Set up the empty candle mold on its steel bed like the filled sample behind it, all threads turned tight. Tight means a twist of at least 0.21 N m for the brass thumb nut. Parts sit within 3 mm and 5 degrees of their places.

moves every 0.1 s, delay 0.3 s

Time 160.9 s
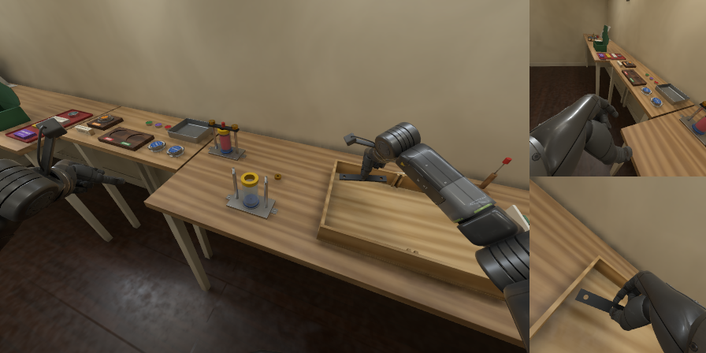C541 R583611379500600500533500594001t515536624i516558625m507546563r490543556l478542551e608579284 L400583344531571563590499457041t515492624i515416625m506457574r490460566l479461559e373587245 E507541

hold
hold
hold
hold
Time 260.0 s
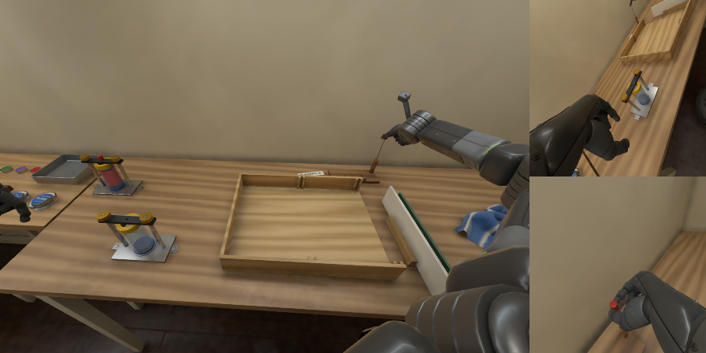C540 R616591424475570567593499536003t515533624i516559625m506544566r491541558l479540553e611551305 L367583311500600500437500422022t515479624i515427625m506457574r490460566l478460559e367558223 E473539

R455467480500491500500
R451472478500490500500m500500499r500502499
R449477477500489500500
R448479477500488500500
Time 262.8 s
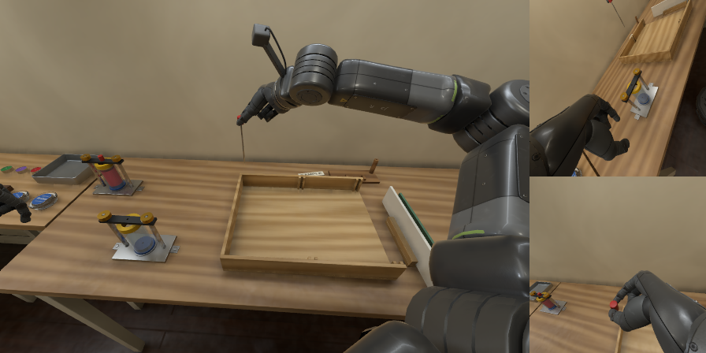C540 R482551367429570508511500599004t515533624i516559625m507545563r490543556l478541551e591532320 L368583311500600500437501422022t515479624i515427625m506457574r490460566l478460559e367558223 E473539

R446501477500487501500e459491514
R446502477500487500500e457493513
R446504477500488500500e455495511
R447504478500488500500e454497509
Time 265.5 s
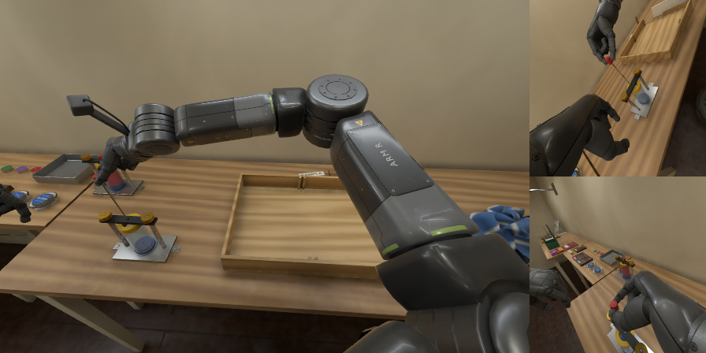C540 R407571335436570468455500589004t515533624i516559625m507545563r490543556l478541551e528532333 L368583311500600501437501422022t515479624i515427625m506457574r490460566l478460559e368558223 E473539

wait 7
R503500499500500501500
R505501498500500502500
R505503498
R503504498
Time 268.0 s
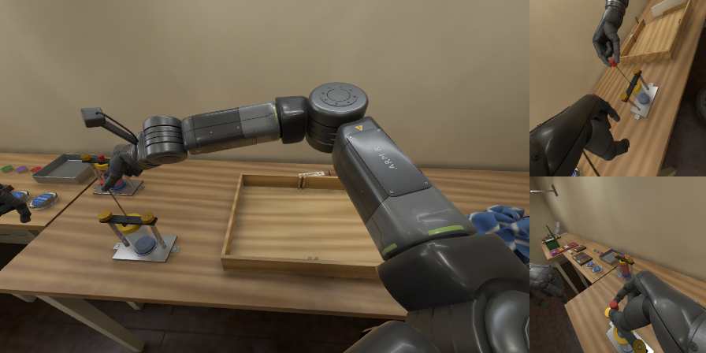C540 R408575335435569468455499589004t515533624i516559625m507545563r490543556l478541551e530536334 L368583311500600501437501422022t515479624i515427625m506457574r490460566l478460559e368558223 E473539

R502539500
R501529499500500501500
R501519499
R501508499
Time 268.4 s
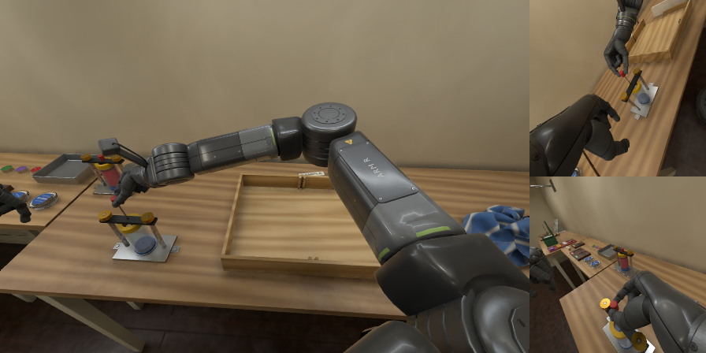C540 R408591335435569468455500589004t515533624i516559625m507545563r490543556l478541551e529546335 L368583311500600500437501422022t515479624i515427625m506457574r490460566l478460559e368558223 E473539

R502502499
hold
hold
hold
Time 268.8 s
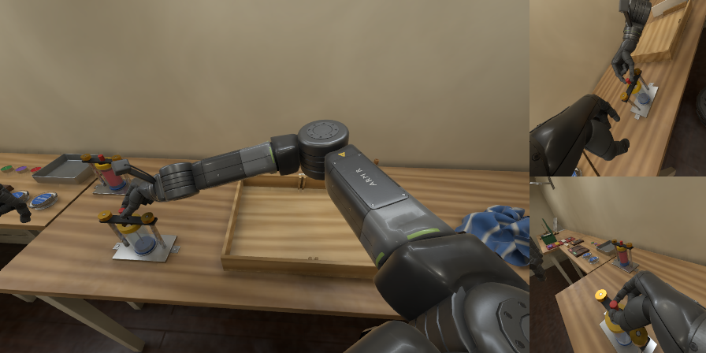C540 R408599335435569468455499589004t515533624i516559625m507545563r490543556l478541551e529553335 L368583311500600501437501422022t515479624i515427625m506457574r490460566l478460559e368558223 E473539

R501500500
R501503500
R501505499
R502506499
R502505499
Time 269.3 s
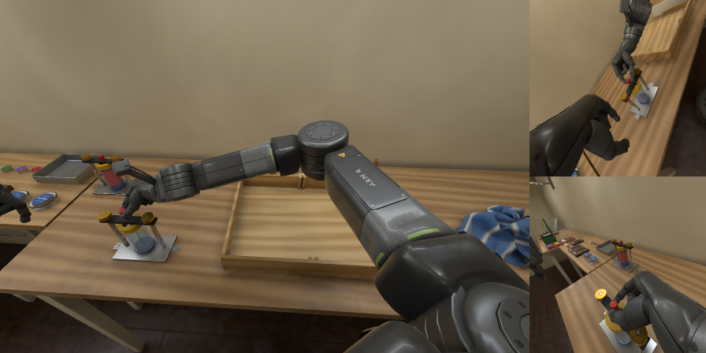C540 R408600335435569468455499589004t515533624i516559625m507545563r490543556l478541551e529553335 L368583311500600501437501422022t515479624i515427625m506457574r490460566l478460559e368558223 E473539

R502505500
R501504500
R501504500
R501502499
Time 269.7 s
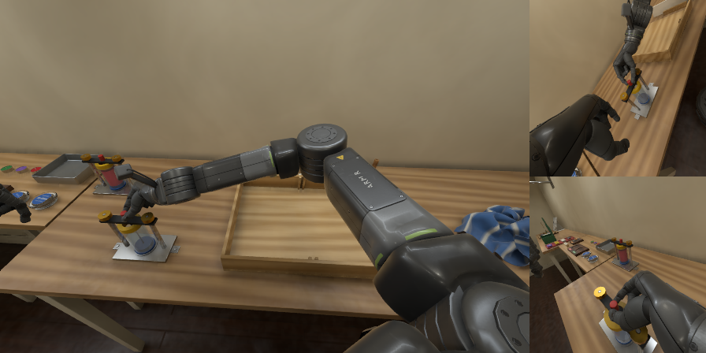C540 R408602335435569468455499589004t515534624i516559625m507545563r490543556l478541551e529555335 L368583311500600501437501422022t515479624i515427625m506457574r490460566l478460559e368558223 E473539

hold
hold
Rt500507498i501494498
R502499500t499500500i500499500
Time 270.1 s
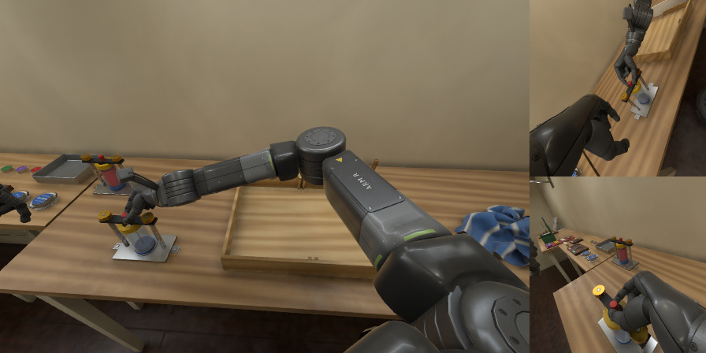C540 R408604335435569468455499589004t515533624i516559625m507545563r490543556l478541551e528557335 L368583311500600501437501422022t515479624i515427625m506457574r490460566l478460559e368558223 E473539

R503498500t500499500i500501500
R503497501t500498500i500501500
R505495501t500498500i500502500
R507493502t500498500i499503500e503491501
R506494501t500498500e504492501
Ri500503500m500500502r500499502l500499503
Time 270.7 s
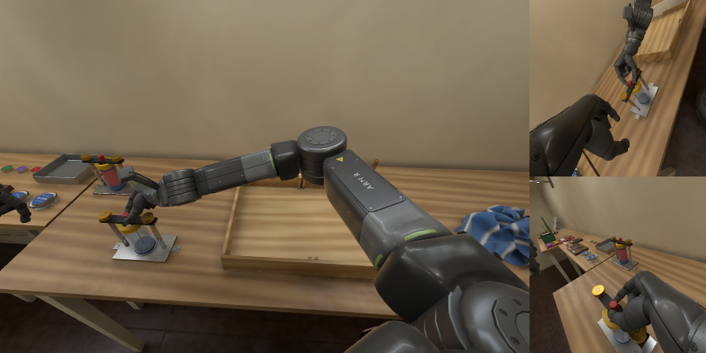C540 R409603335435569468455499589007t515531624i516561625m507545563r490543556l478541551e529556335 L368583311500600500437501422022t515479624i515427625m506457574r490460566l478460559e368558223 E473539

Ri500502500m500499507r500498506
R501498500t500499500m500499505r500498504l501497504
Rm500499507r500497504l501499505
R502492500m500500505r500498504
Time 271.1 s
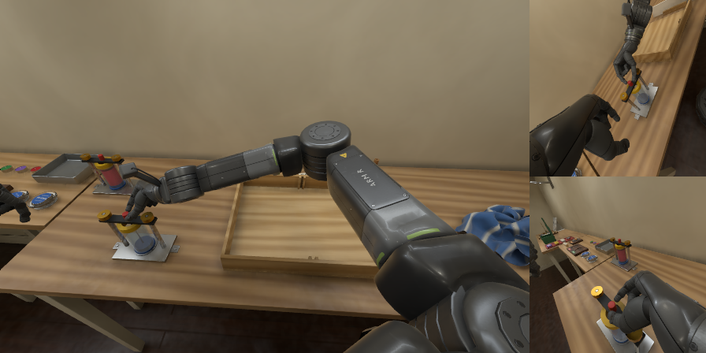C540 R410602336435569468455499589011t515529624i515564625m507545564r490543557l478541553e530554336 L368583311500600500437501422022t515479624i515427625m506457574r490460566l478460559e368558223 E473539

R504480500m500500505
R507464502l500500502
R511450505r500501502
R514445506
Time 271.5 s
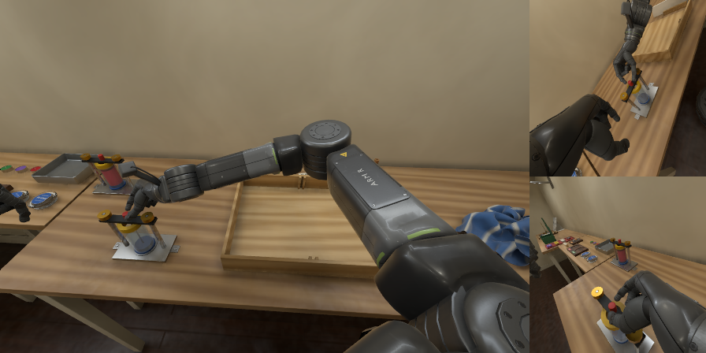C540 R410601336435569468455499589011t515528624i515565625m507543571r490539562l479539558e530553336 L368583311500600501437501422022t515479624i515427625m506457574r490460566l478460559e368558223 E473539

R515447506
R513457504e512469496
R509469503
R505482502
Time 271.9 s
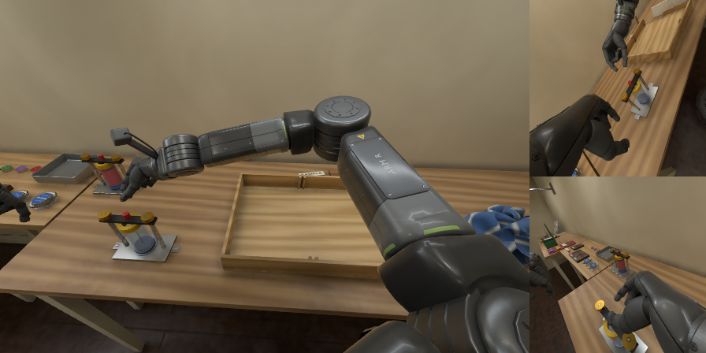C540 R414582338435569468455499589011t515528624i515565625m507544574r490540565l479539559e534542336 L368583311500600501437501422022t515479624i515427625m506457574r490460566l478460559e368558223 E473539

R503492501
hold
hold
hold
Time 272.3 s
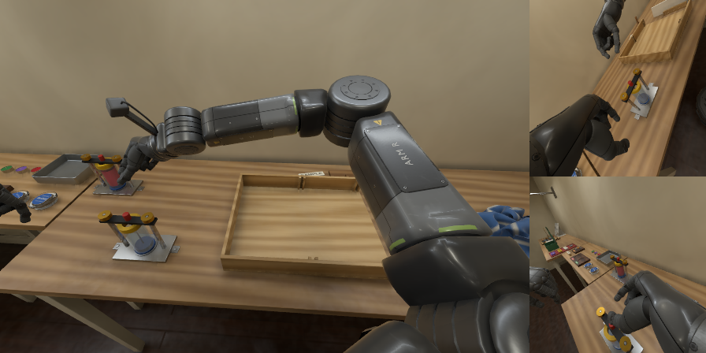C540 R416572339435569468455499589011t515528624i515565625m507544574r490540566l479539559e538533335 L368583311500600501437501422022t515479624i515427625m506457574r490460566l478460559e368558223 E473539

hold
hold
hold
hold
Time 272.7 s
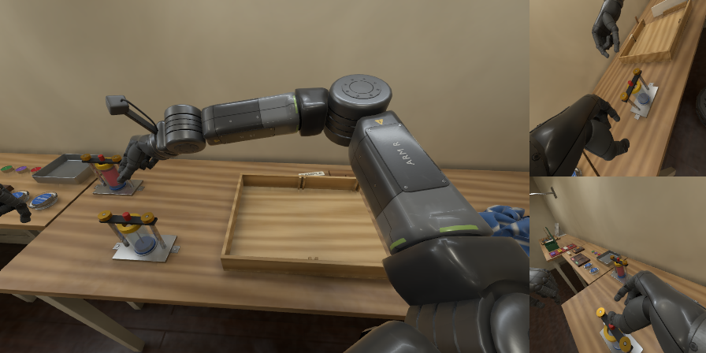C540 R417572339435569468455499589011t515528624i515565625m507544574r490540566l479539559e538533334 L368583311500600500437501422022t515479624i515427625m506457574r490460566l478460559e368558223 E473539

hold
hold
hold
hold
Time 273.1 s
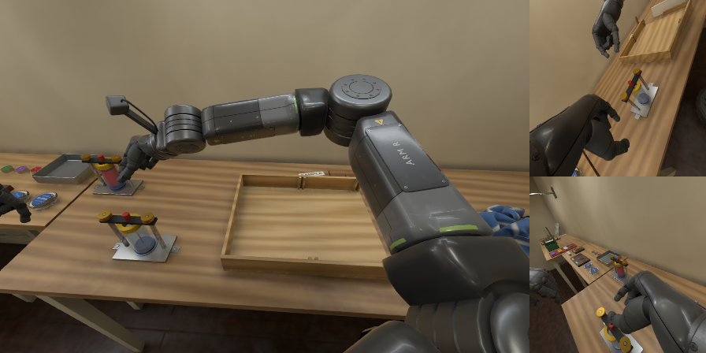C540 R417572339435569468455499589011t515528624i515565625m507544574r490540566l479539559e538533334 L368583311500600501437501422022t515479624i515427625m506457574r490460566l478460559e368558223 E473539

done
